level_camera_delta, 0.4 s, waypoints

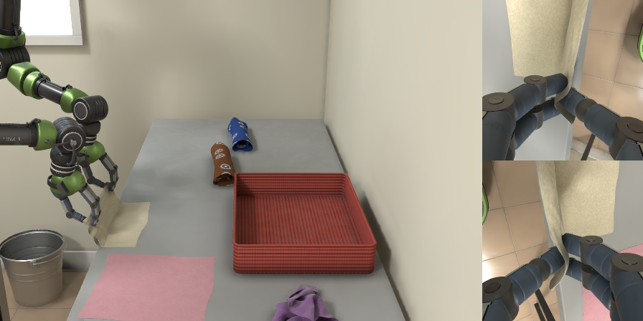R -387 720 1392, 44 90 0, 90 -44 -1, 0, tips 0 -6 146, 12 6 148, -12 6 147. L -383 720 1608, 44 90 -1, -90 44 1, 0, tips 0 5 145, 12 -4 147, -12 -6 147. Base. Camera 1587, 0 37 93, 100 0 0

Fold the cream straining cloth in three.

R527493500500500514501t500524486i500479489m500481490 L525492501500500514500t500474484i500523487m500522488 B500500500
